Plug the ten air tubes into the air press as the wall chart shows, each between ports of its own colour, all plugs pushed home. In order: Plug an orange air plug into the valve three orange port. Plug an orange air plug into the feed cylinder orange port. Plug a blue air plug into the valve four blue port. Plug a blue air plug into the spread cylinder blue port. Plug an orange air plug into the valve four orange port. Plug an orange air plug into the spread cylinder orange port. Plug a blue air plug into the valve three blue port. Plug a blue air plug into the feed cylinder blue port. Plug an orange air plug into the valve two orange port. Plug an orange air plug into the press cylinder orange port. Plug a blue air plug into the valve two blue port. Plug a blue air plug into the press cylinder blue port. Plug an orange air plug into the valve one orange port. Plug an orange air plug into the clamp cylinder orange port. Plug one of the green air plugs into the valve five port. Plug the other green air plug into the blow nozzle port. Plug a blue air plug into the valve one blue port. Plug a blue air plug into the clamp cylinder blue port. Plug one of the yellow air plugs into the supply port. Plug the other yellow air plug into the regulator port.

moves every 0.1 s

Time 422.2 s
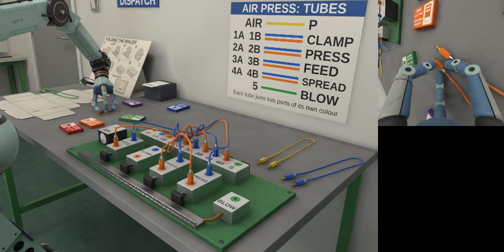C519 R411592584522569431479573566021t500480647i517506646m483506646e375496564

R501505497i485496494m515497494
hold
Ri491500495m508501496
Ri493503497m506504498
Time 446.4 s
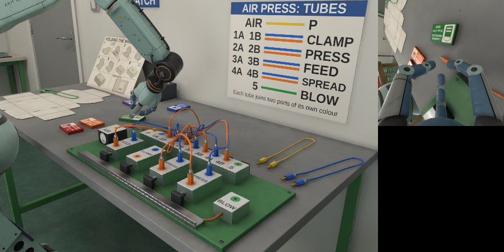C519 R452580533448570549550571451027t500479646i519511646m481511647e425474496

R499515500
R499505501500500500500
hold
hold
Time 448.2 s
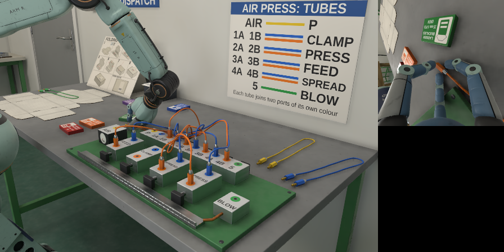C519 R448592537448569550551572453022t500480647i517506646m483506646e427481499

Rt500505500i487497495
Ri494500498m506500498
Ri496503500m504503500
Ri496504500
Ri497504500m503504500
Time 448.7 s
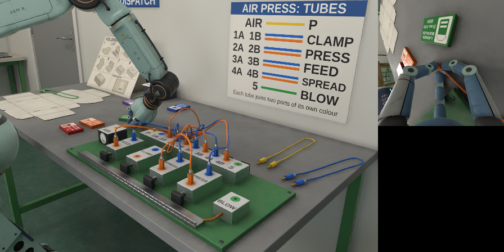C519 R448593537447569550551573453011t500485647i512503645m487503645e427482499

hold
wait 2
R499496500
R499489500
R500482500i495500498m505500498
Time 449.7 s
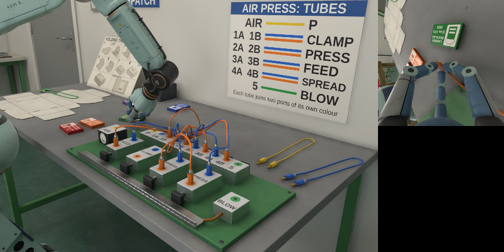C519 R447585537447569550551572453010t500485647i510506646m490506646e425475499

Ri490498496m510497496
R500501500
R500507500
R500512500
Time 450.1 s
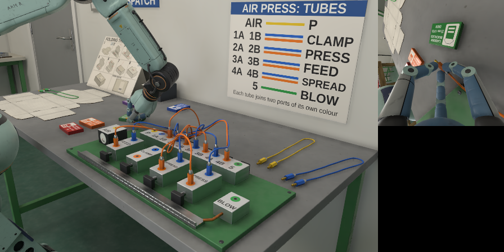C519 R447587537447569550551572453010t500485647i510506646m490505646e425476499

R500512500
R500510500
hold
R500502500
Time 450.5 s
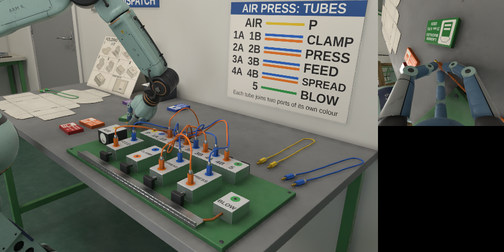C519 R447590537447569550551573453010t500485647i510506646m490505646e426480499

hold
hold
R500498500i493499497m507498497
R500495500i498500499m503499499
R500496499t500499500i501501500m499501500
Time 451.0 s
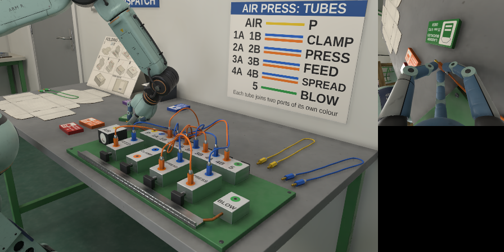C519 R448589537447569550551572453010t500485647i510506646m489505646e426479499

R501498498t500496500i503502500m497502500
R502497498t500494500i505503500m495503500
R504494497i507504500m493505500
R506491495i506503501
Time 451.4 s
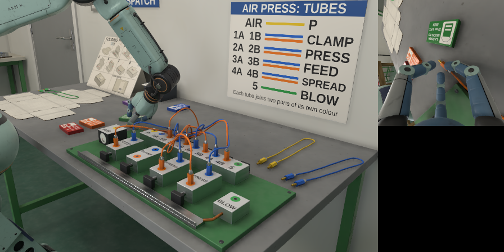C519 R449587536447569550551572453022t500479647i515509646m484509646e426478498

R507489493
R509487492
R509487492
R506492495
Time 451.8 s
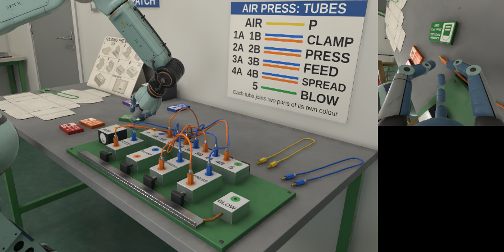C519 R452581533447569550551572453026t500479647i518510647m482511646e426476496

hold
hold
R495509504500503501500t500501500i499500500
R491517507500506501500t500504498i495497498m504497498
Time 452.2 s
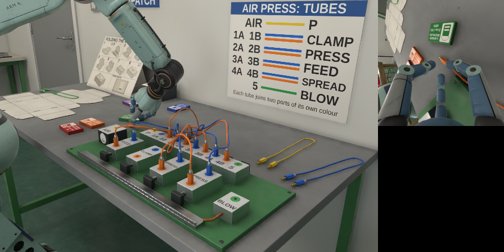C519 R451584534448568551548573452026t500479647i518510647m482511646e426476496

R492519507500507500500t500501500i499500500m499500500
R494516505500506500500t500504499i495497498m504497499
R496513503t500506498i493496496m507496497
R498512502t500499501i502501501m500500501
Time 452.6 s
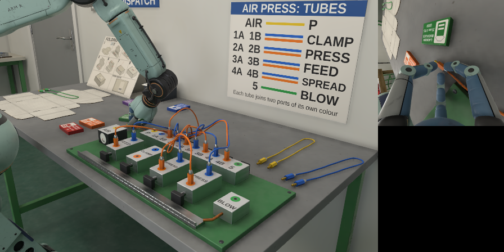C519 R449591536451568555545573449014t500484645i512507644m487507644e427479497

R498510501t500497501
R499507501
R499505500m497504502
Ri505505503m497505502
Ri506506503m496507502
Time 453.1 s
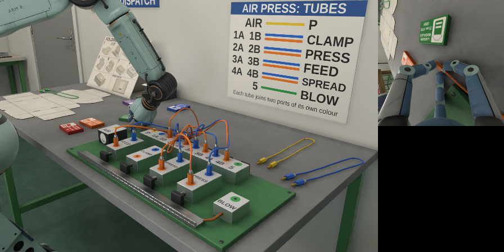C519 R449592536452569554545573448017t500480646i513505644m485505645e427480497

Ri506507503m496508502
Rt500501500i491497499m509498500
Ri487496494m515496494
hold
R500502501i490499496m510500495
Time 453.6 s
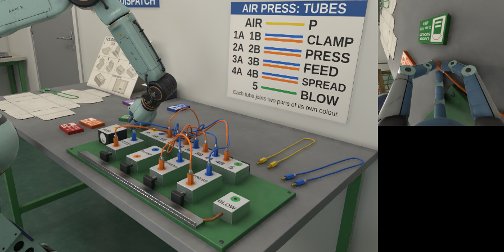C519 R449593536452569554545573448012t500481646i510502643m488501645e427481497

Ri491501497m509502496
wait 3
Rm509503497
Ri492501497
hold
hold
R500495500
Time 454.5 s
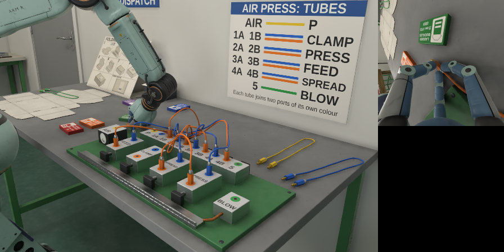C519 R449593536452568555545573448012t500481646i510503644m488502644e427481497

R500488500
R500481500
R500479500i491498496m509499496
R500486500i490498495m510498495
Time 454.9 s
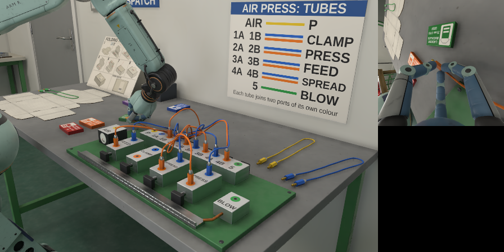C519 R449585536452569555545573449011t500481646i509504644m490505644e425475497

R500495500i489497495m511497495
Rm512497494
hold
R500501500
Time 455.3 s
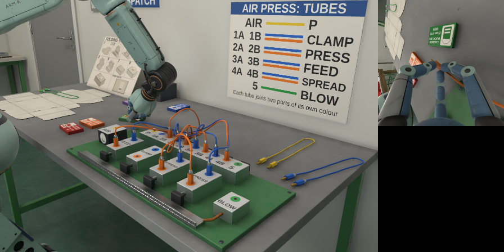C519 R449585536452568555545573449010t500481646i509503644m490504644e425474497

R500506500
R500512500
R500513500
R500511500
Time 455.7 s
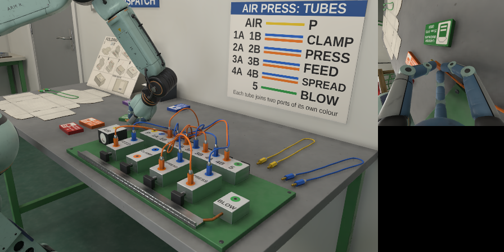C519 R449589536451568555545573449010t500481646i509503644m490504644e426477497

hold
R500502500
hold
hold
R500498500i492499496m509498496
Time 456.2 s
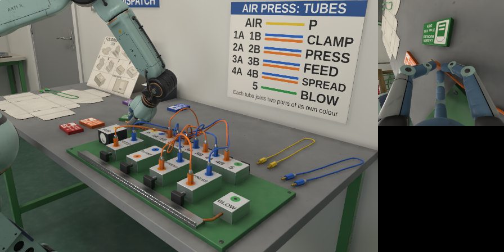C519 R449590536452568555545573449010t500481646i509503644m490504644e427479497

R500495500i497499499m503499499
R500496499t500499500i501501500m499501500
R501497498t500496500i503502500m497502500
R502496498t500498500i503502500m497502500
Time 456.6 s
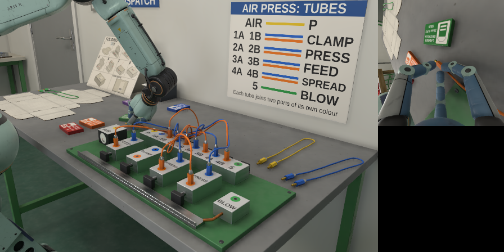C519 R449588536452568555545573449013t500479646i510504644m489505644e426477497

R503495497i505503500m495503500
R505492494i506505502m495504501
R507489492i506505502m495504501
R508487491m497503502
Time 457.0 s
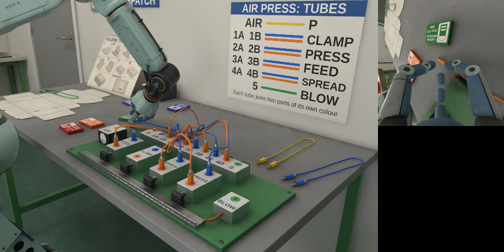C519 R451584533452568555545573449023t500479646i516508645m483509645e426476495

R508487491i503503501m498502501
R505492494
hold
hold
R500500501
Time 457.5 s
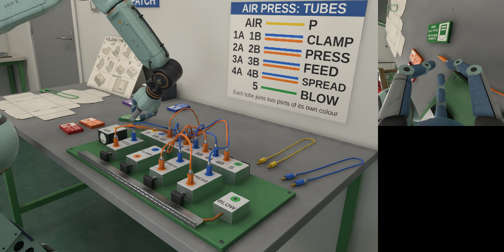C519 R453581531452568555545573449026t500479646i518510646m482510646e425474493

hold
hold
R495508507500498500500t500502499i498499499m502499499
R491515513500496500500t500506498i493496497m507496497
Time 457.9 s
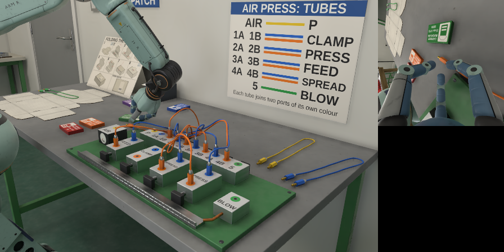C519 R452584533450568554546573450024t500480646i518510646m483510646e426475494

R492517512500495499500t500502499i497499499m503499499
R494517508499496499500t500506498i492496497m508496497
R496515505t500497501i504502502m497502502
R497512503i503502502
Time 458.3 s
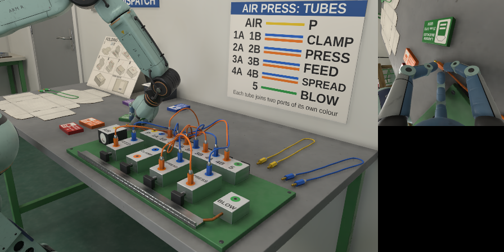C519 R449591536448569551549572451016t500483645i514508645m487508645e427480498

R498509502t500496502
R499508501i502501501
R499506500m498503501
Ri503504502
Ri503505503m498506502
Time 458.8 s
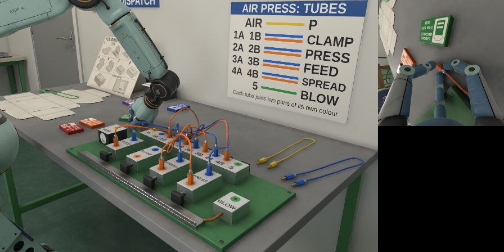C519 R449592537449570550549572451020t500480647i515506645m484505645e427481498

Ri504506503m498507502
Rt500501500i492498500m509499500
Ri486496494m517497492
Ri486497494
Ri490500496m511501494
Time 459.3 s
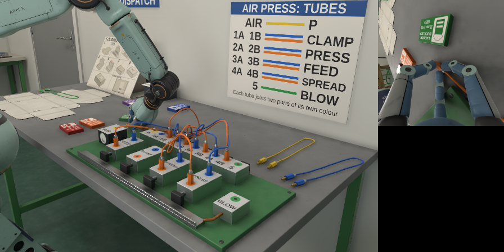C519 R449593537449570551549572451012t500481647i511503644m489502644e427482498

Ri491502497m509503497
Rm507504498
Ri492502497m506504499
hold
hold
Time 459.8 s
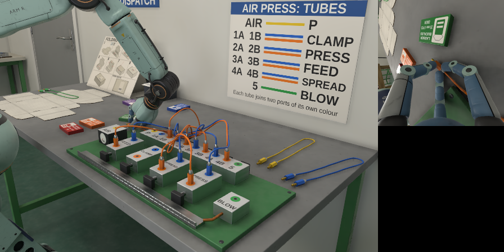C519 R449593537449569551549572451011t500481647i511503644m489502643e427482498

hold
R499496500
R500489500
R500481500i492499496m508501497
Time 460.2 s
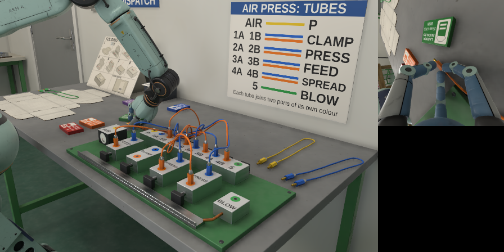C519 R449590537449569551549572451012t500481647i510506644m490505645e427480498

R500478500i491498496m510497495
R500485500i490497495m512497493
Ri489497495m513496493
hold
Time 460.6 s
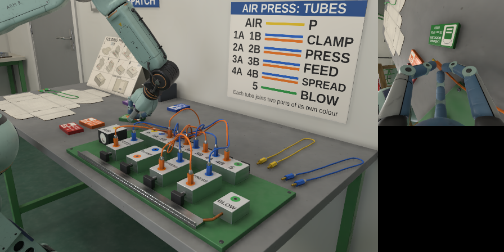C519 R449585537449569551549572451011t500481647i510504644m490504644e425475498

Rm513497493
R500498500
R500488500501499499500
R500476500501499497500
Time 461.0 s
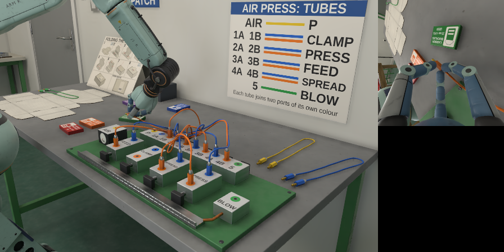C519 R449581537449569551550572452011t500481647i509504644m490504644e424474498

R500463500502499493500
R500455499503497490500
R507454494504496488500
R517456488504496486500
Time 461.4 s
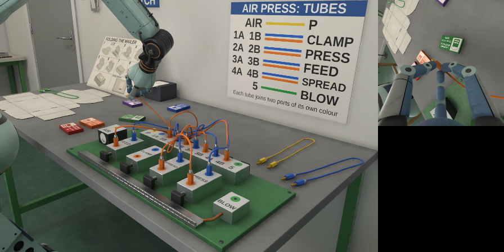C519 R451562535459575553564564458011t500481647i509504644m490504644e415457496

R526463481504495485500
R534471477503495485500
R538480475503495484500
R539484473502495483500
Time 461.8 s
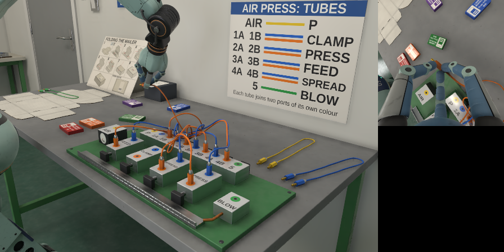C519 R467550525474580554581548466011t500481647i509504644m490504644e411451490

R539487472501494483500
R538489472501494483500
R535491471501494483500
R533491469500494482500
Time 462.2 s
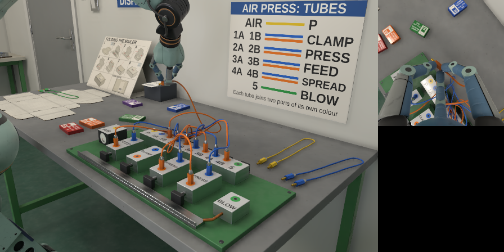C519 R484545512491584553593526475011t500481647i509504644m490504644e413452483

R530493467499494483500
R528494464499494483500
R524495461498494482500
R520495459497494482500
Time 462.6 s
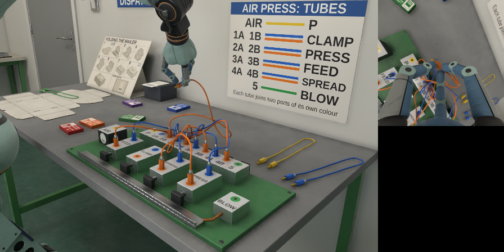C519 R496543495508585551599500484011t500481647i509504644m490504644e413452476

R515497458497494483500
R511498456496495483500
R506500454495495484500
R500502453495494484500
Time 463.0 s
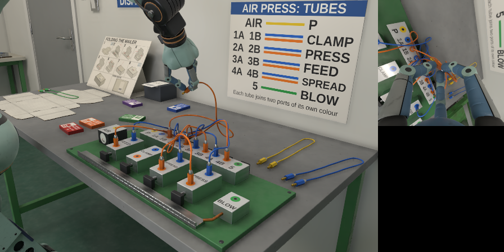C519 R500542475526584548596474494010t500481647i509504644m491504644e411450468

R491505454494494484500
R481507456493494484500
R470510464493495484500
R460513471493495485500
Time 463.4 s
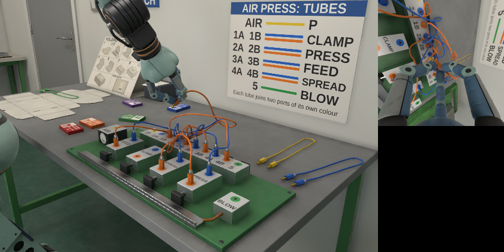C519 R491546457542580543587451505010t500481647i509504644m491503644e404444461

R454515479492495486500
R452518486492494486500
R453522490492495488500
R458526491492496489500
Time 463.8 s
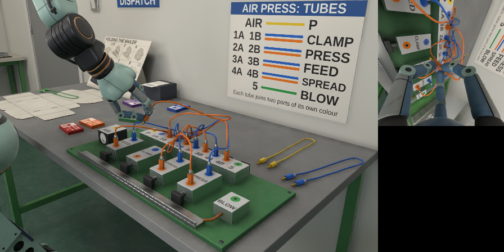C519 R471554450556574537575435517010t500481647i509504644m491503644e395438458

R469530493493496491500
R480532496495497494500
R491529499
R497524499
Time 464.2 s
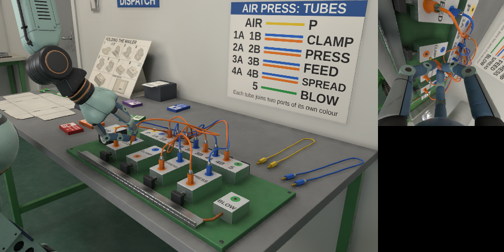C519 R463567449560572535569431523010t500481647i509504644m491503644e399443452

R499514500
hold
R500500500
hold
hold
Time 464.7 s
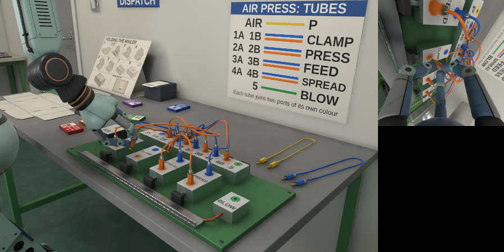C519 R463570449560572535569431523010t500481647i509504644m491503644e401445451

hold
hold
R501499500
hold
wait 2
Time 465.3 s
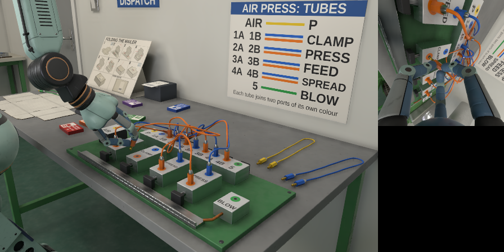C519 R463570449560572535569431523010t500481647i509504644m491503644e401445451

R500501499501495496500
R501502498502490493500
R502502498503488492500
R501501498503488492500
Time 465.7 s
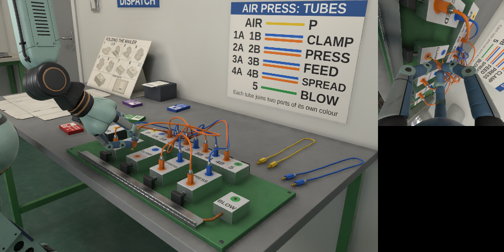C519 R464570448561565545558424530010t500481647i509504644m491503644e403449446

R501501498503488492500
R501502499503488492500
R502502499503488492500
R502502498503488492500
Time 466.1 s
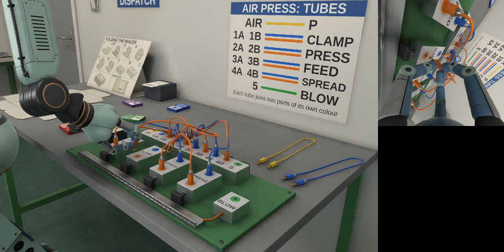C519 R464570448559555559542417536010t500481647i509504644m491503644e405455439

R501502498503488492500
R501501498503488492500
R502501498503488492500
R502502499502489493500
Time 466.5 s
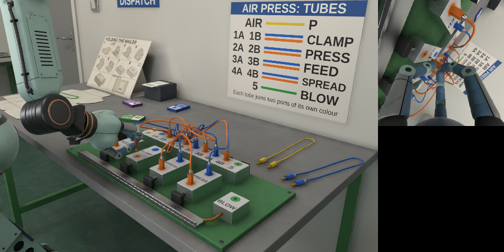C519 R465571447553546571525411539010t500481647i509504644m491503644e408463433

R501501499501494496500
R500500499501498498500
hold
hold
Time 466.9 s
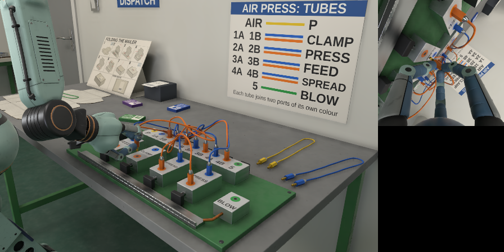C519 R465571447551544574521410539010t500481647i509504644m491503644e408466431

hold
R500504500
R500508500
R500508499
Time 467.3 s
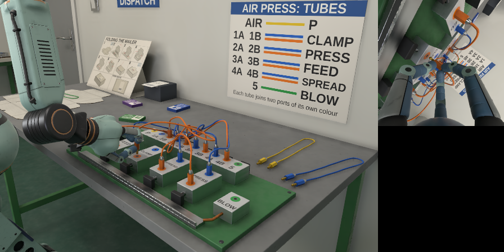C519 R465573447551544574521410539010t500481647i509504644m491503644e409467431

R500506499
R500505500
R500504500499500500500
R500503500494500504500
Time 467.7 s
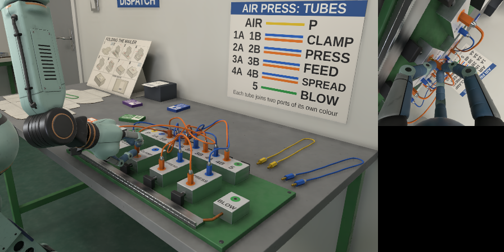C519 R465575447551546573521411540010t500481647i509505644m491504644e410469430

R500502500489500508500
R499502501487500509500
R499503501487500509500m512496493
R500503500486500510500i489495494
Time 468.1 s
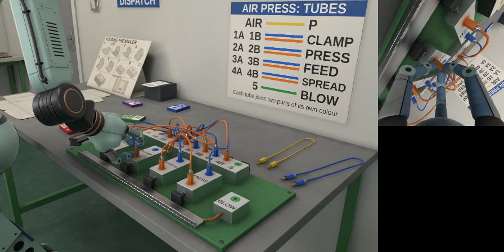C519 R464576447543565563532424556012t500481647i509506645m491506644e408461437

R500503499485500510500
R500505500490500506500i489495494
R500507500
R499509499
